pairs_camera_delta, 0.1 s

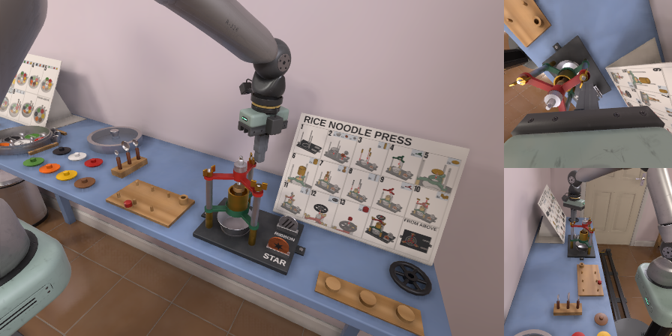R 18 -28 619, -10 85 52, 78 -26 57, 0. Base. Camera 490, 9 -85 -51

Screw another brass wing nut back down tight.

position x=-22 y=+3 z=-10 rotation rx=+0.3 ry=-3.8 rz=-2.3 grip=+1 | base forward=+0 left=+0 turn_left=+0.0
